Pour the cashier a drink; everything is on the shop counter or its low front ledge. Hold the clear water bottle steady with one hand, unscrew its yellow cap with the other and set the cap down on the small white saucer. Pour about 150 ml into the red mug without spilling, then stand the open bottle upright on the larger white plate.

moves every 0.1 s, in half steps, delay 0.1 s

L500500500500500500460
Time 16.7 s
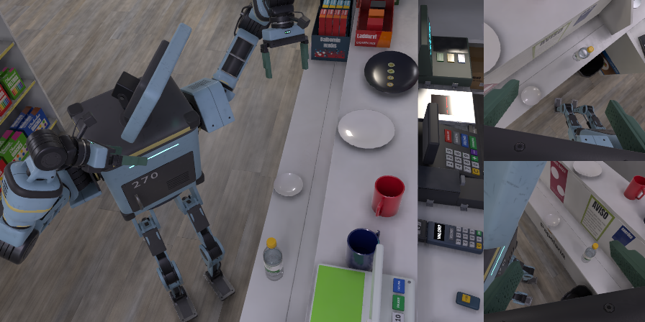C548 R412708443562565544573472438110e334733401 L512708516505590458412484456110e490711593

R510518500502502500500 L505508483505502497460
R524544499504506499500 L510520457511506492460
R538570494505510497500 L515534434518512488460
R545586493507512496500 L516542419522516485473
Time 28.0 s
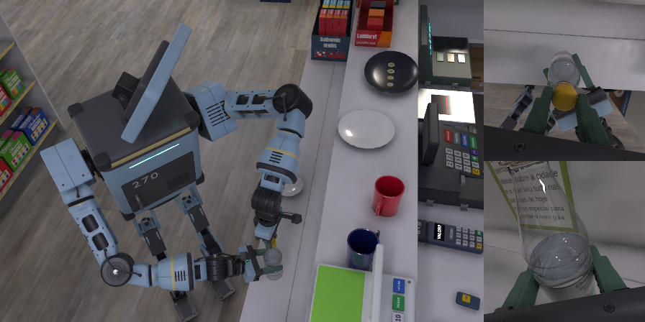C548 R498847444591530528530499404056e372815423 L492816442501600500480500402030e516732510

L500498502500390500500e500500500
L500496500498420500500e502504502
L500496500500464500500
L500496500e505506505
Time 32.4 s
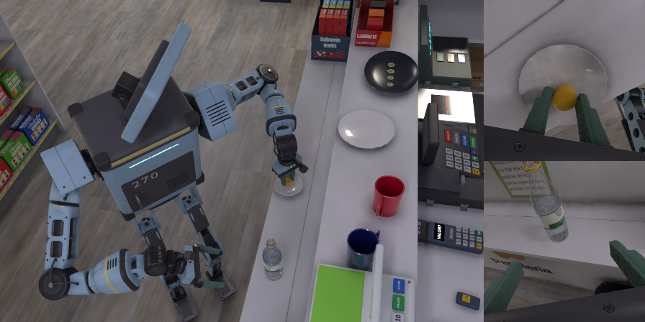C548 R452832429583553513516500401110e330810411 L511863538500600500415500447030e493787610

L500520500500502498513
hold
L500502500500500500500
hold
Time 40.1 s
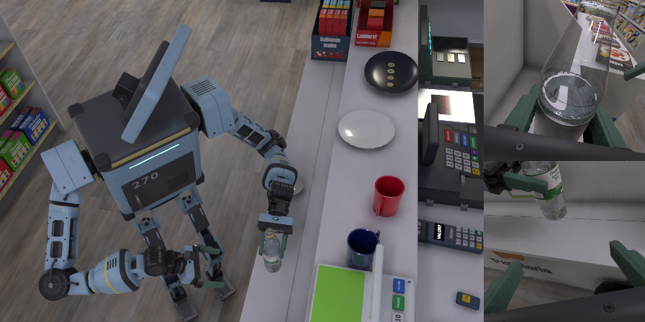C548 R452832429584553513516500401110e330811411 L492820433479531407402500522056e498828556

L509394482
L513394483500498500500
L516392487500492500500
L521396492500484500500
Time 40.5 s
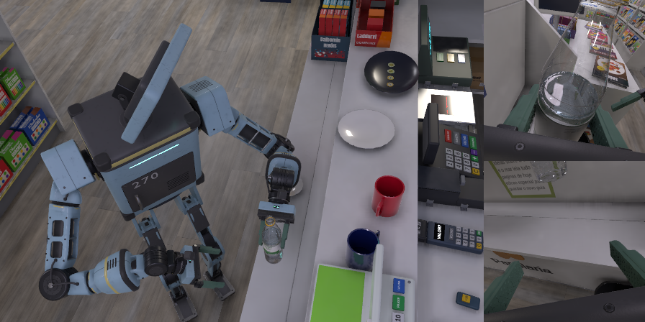C548 R452832429584553513516500401110e330811411 L495798430480531407402500521056e506821544

L528400496502474500500
L533404500504466499500
L540406504502462500500
L545410511502462500500
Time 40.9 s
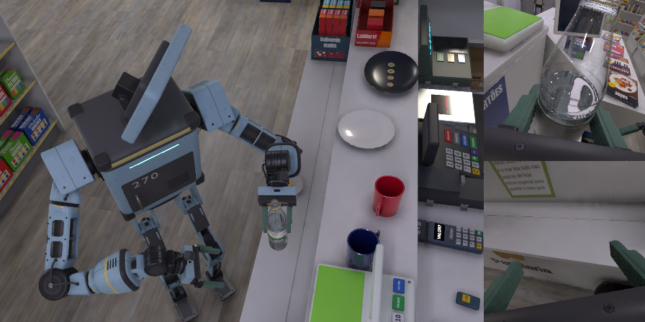C548 R452832429584553513516500401110e330811411 L501776429500534406400500500056e512813531

L553414522502462500500
L559420531500462500500
L567432539498462500500
L573444550498460500500
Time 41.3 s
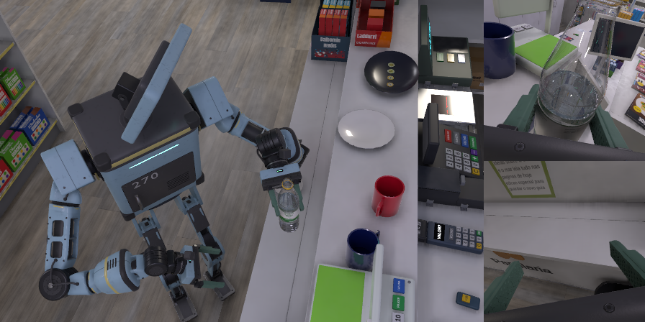C548 R452832429584553513516500401110e330811411 L513759434527534410404500472056e517802524

L577460558498462498500
L578470562498462498500
L572482561498466498500
L562490557498470498500e514484548
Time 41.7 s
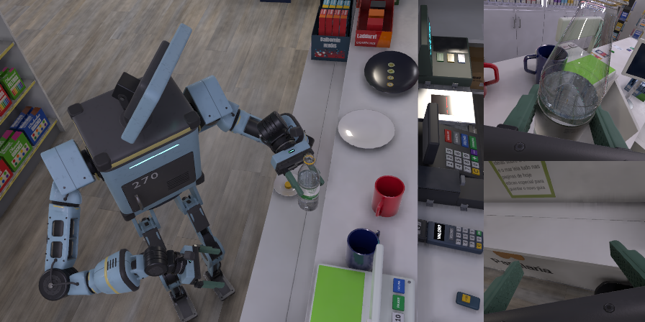C548 R452832429584553513516500401110e330811411 L529751447551533421416500446056e521796530

L553498549498474498500e515480556
L543498540498478498500e511484547
L525502522
hold
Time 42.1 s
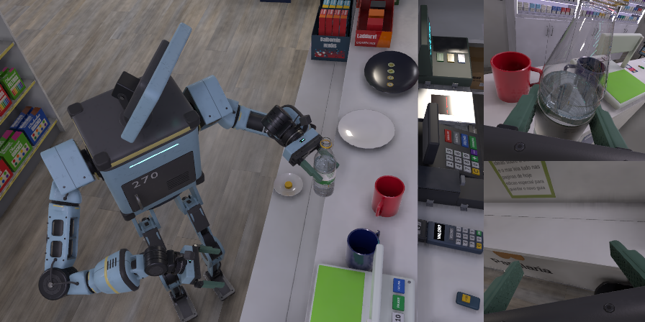C548 R452832429583553513516500401110e329810411 L540751457565531430427500432056e523794539

hold
hold
L500502500500500510500
L500506498498500521500e505490495
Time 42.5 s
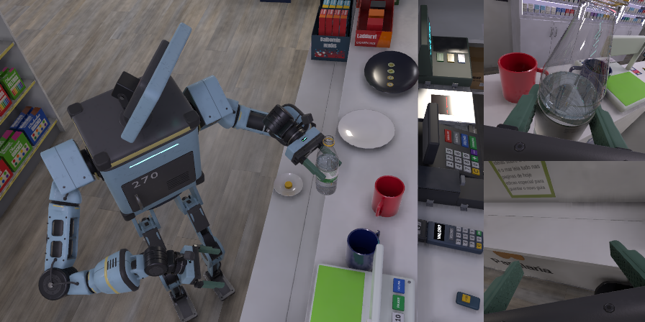C548 R452832429583553513516500401110e330810411 L540751457564531430427499432056e523794538

L501508494498502529500e508482500
L502508491496504531500e505488495
L505508487495504534500e499498484
L509514482495504536500
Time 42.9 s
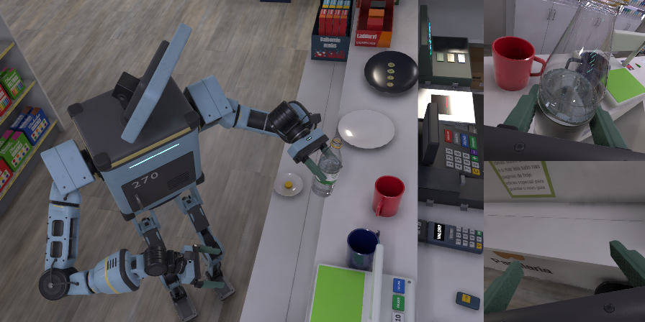C548 R452832429584553513516500401110e330810411 L541753455555543428428482433056e524792537

L510512480495506536500
L510514478495506536500
L510512480495506536500
L510514478493506536500
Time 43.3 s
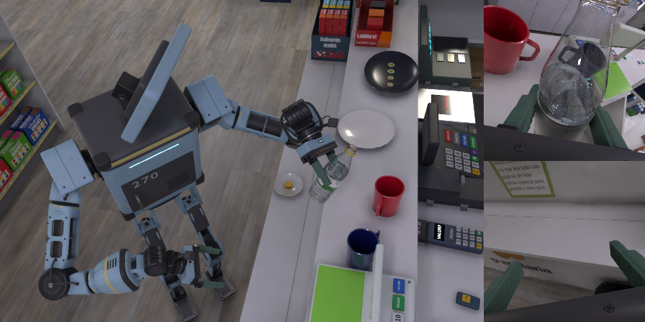C548 R452832429583553513516500401110e330810411 L543756451539553425433460437056e523792531

L510514478493506534500
L510516480493504534500
L509514484493504536500
L505514485493504536500
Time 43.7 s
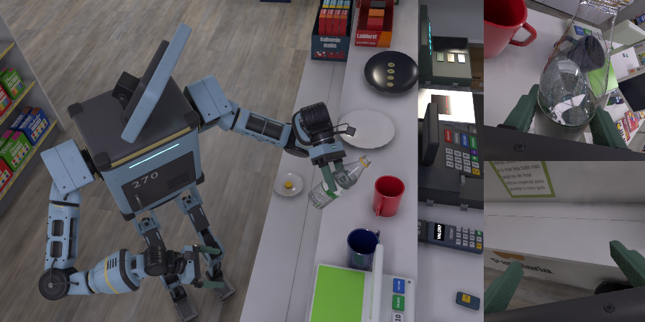C548 R452832429583553513516500401110e330810411 L545759446521557420444440443056e521794527

L504514489493502536500
L500516492495500536500e490512480
L499516496497500533500
L498514498498500531500
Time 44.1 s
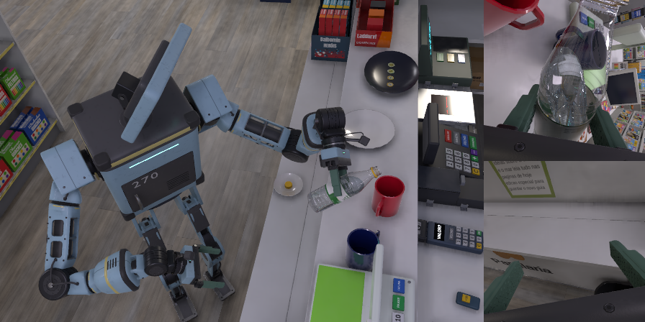C548 R452832429583553513516500401110e330810411 L546763444504556418461425447056e520797523

L496510501498500529500
L496510501498500523500
L498506500498500513500
hold
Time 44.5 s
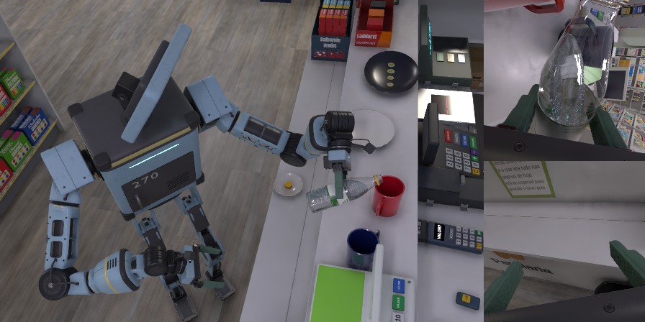C548 R452832429584553513516500401110e330810411 L545766443494555417476418448056e519798522

hold
hold
hold
hold
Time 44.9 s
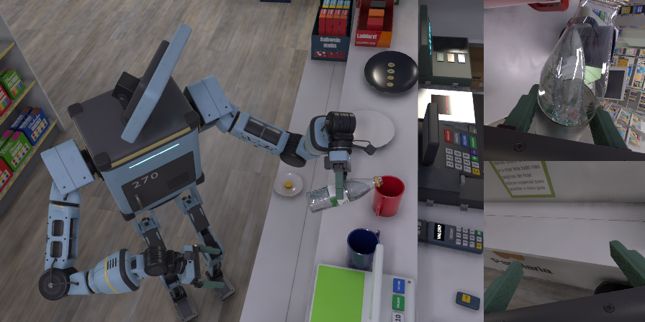C548 R452832429584553513516500401110e330810411 L545766443494555417476418448056e519798522

hold
hold
hold
hold
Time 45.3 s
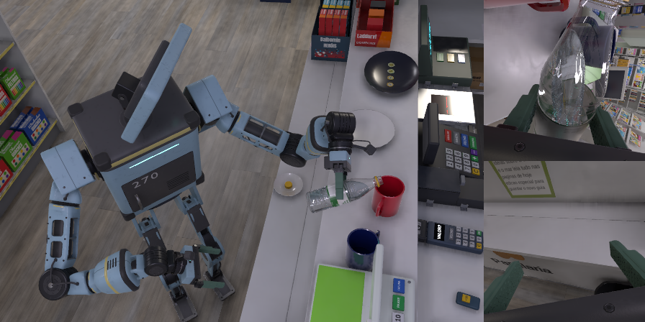C548 R452832429583553513516500401110e330810411 L545766443494555417476418448056e519798522

hold
L509490504500500510500
L517482505498502519500e510478500
L511476504497502525500e514472507
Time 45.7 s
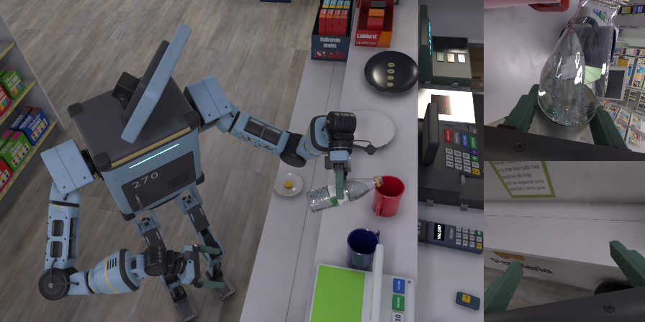C548 R451832429584553513516500401110e330810411 L547765444491554417480417448056e520796522

L500476502499500527500
L496476501498500521500
L494484499499500516500
L498488500498500511500
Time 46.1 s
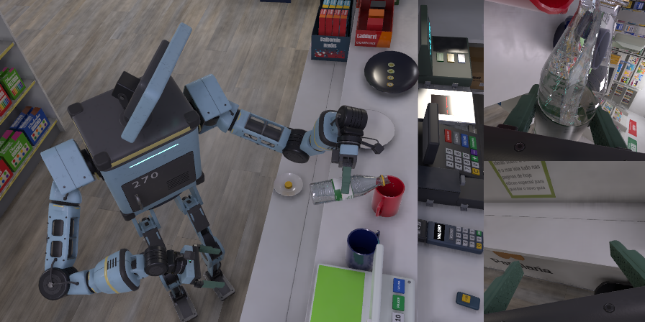C548 R451832429584553513516500401110e329810411 L547760444482551416494414449056e521792521

L500492502499500506500
L500496502499500504500
L498496500
hold
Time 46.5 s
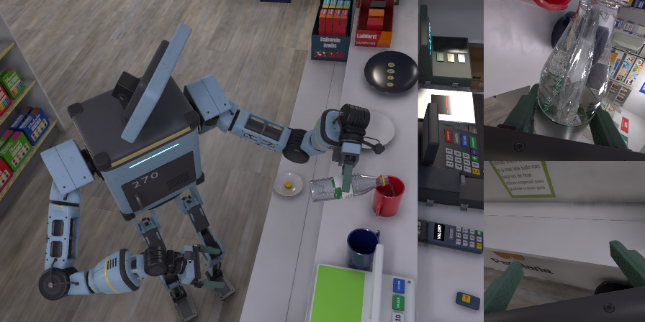C548 R452832429583553513516500401110e329810411 L547759444479549416498414450056e521792521

L500496500500500502500
L500496500
Le504496511
hold
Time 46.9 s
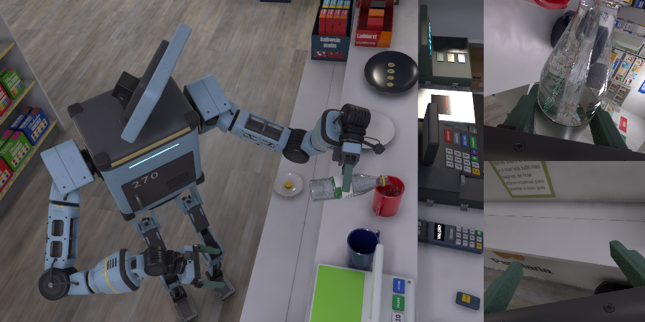C548 R452832429584553513516500401110e330810411 L547759444479549416499414450056e521791522

L500496502498500502500e507496515
hold
L500496502500500502500
L498496500500500502500
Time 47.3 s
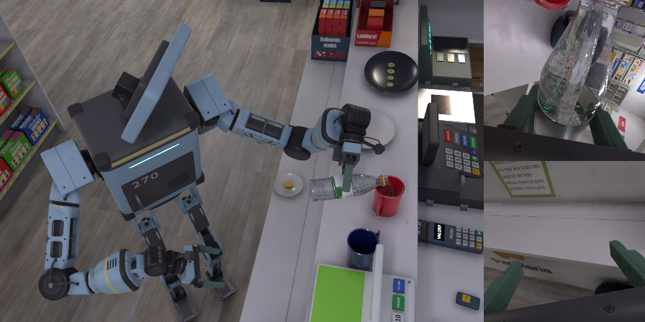C548 R452832429583553513516500401110e330811411 L547759444478549415500413450056e522791523

hold
L500498500
L500496500498500502500
hold
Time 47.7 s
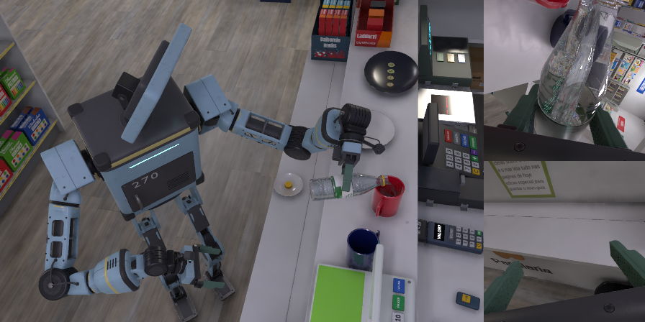C548 R452832429583553513516500401110e330810411 L547758444478549416500413450056e522790523

L498498500500500502500
L498496502500500502500
hold
hold
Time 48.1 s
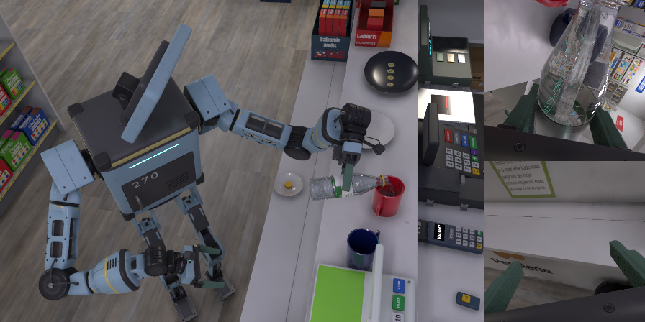C548 R452832429584553513516500401110e330810411 L547758444477548416502413450056e522790523

L500498500500500502500
L500496500
L500496500498500502500
hold
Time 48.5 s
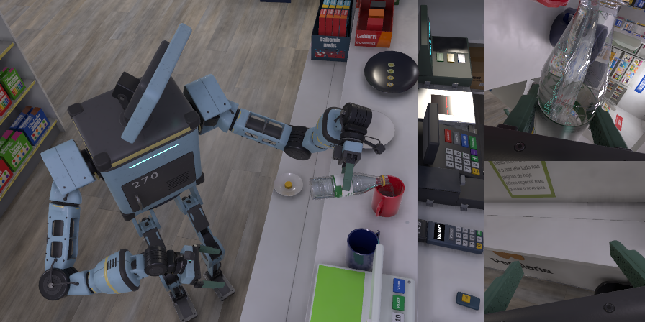C548 R452832429583553513516500401110e330810411 L547757444477548416503414450056e522790523

L500498500500500502500
hold
L498496500500500502500
hold
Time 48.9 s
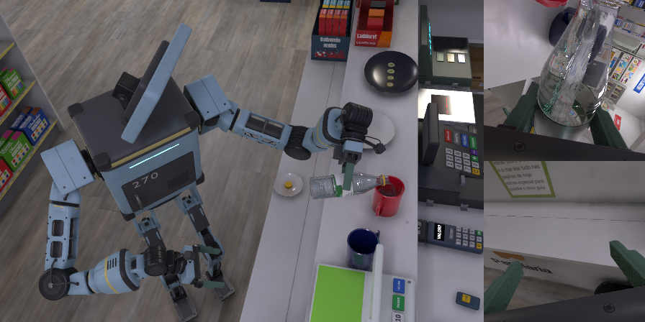C548 R452832429584553513516500401110e330810411 L547757444476548416504414450056e522790523

L500496500
L500496500498500502500
hold
L500498500
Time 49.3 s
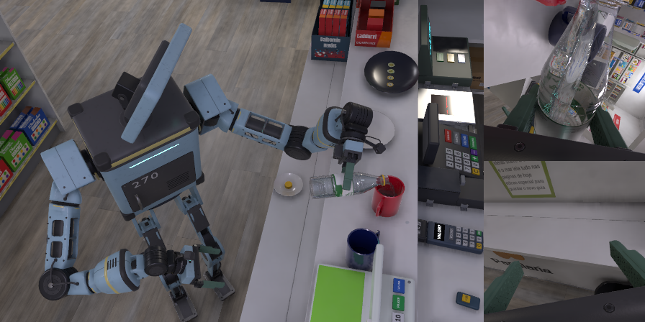C548 R452832429584553513516500401110e330810411 L547757444475547415505413450056e522790523

L500496500500500502500
hold
hold
hold
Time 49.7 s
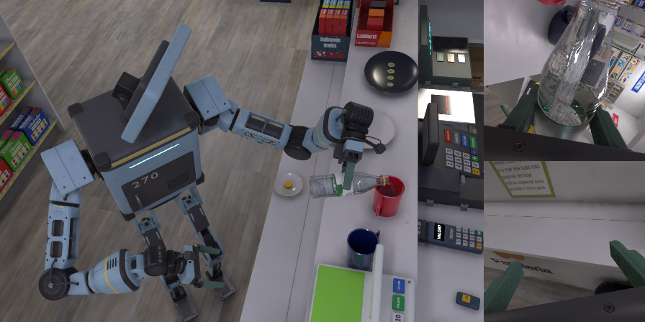C548 R452832429584553513516500401110e330810411 L547756444475547415506414450056e522789522

L500496502498500502500
hold
L500496500500500502500
L500498500500500502500
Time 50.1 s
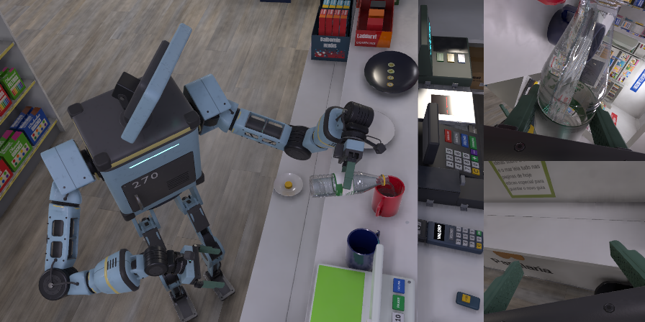C548 R452832429584553513516500401110e330810411 L547756444474546415507413451056e522789522

hold
L498504500499500496500
L498508500500500490500
L500516500503500483500
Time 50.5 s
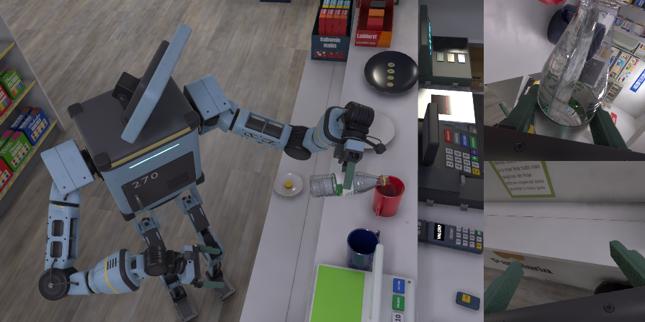C548 R452832429583553513516500401110e330810411 L547757444475547415505413451056e522790523

L502522502502500477500
L504530501502500469500
L506530501503500465500
L508522500503500465500
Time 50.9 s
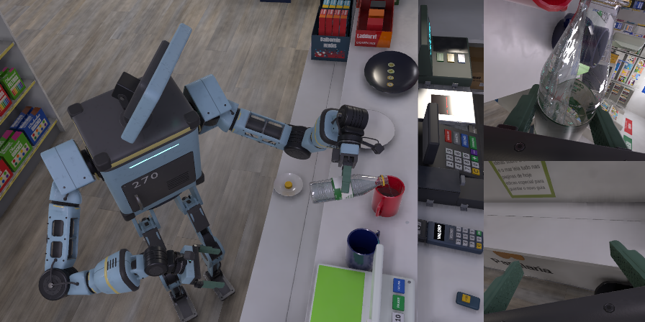C548 R452832429583553513516500401110e330810411 L547762444485552416488415449056e522793527

L506514501503500465500
L507498503503500463500
L505486503503500463500e504494507
L502480502503500463500
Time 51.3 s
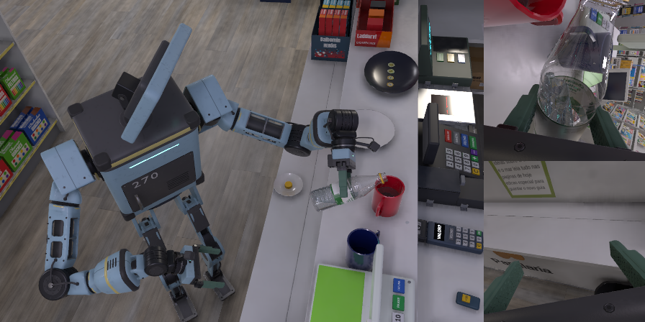C548 R452832429583553513516500401110e330810411 L549764444500557418466423447056e523793530

R500500500 L503478505501500463500
L513470536500502467500
L522464571498502470500
L529468592496502468500
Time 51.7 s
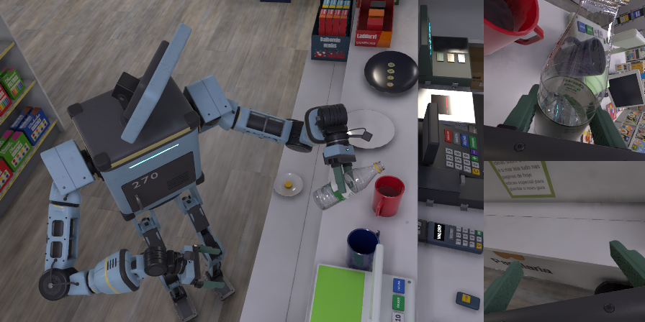C548 R452832429584553513516500401110e330810411 L551758449515555418446435446056e525790537

L532476598497502466500e500508580
L534482597499502464500e495510576
L534484597501502463500e490512573
L536486599501500463500e486518564
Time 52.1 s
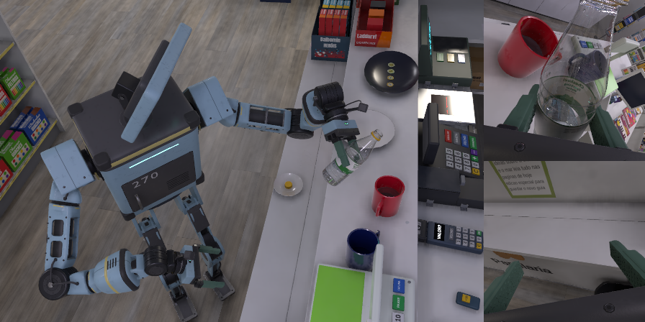C548 R452832429584553513516500401110e330810411 L558753470527548417430451448056e524793554

L538484598501500463500e482522553
L538490596503500465500e481526538
L540490596505498464500e482526530
L544496595505496464500e480528522
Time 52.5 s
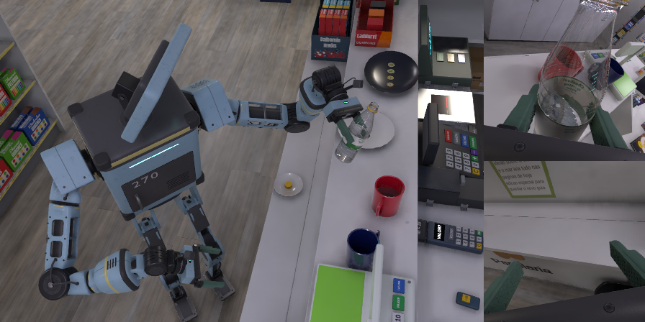C548 R452832429584553513516500401110e330810411 L565750491539540417419473448056e520798563

L546496595505496464500e481528518
L545500593506498468500
L544506589505498476500
L539512580502498487500
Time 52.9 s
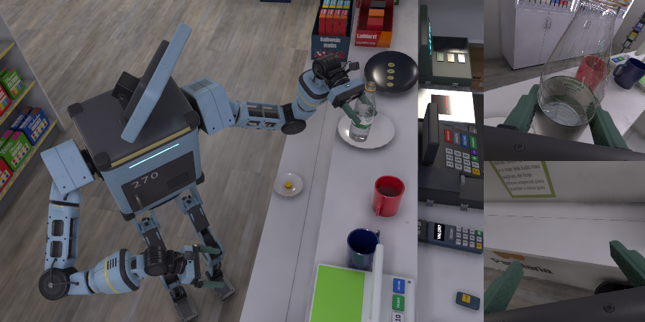C548 R452832429583553513516500401110e330810411 L574750511550532420416496446056e516802567

L532524567
L521534545
L513538526
L506526509
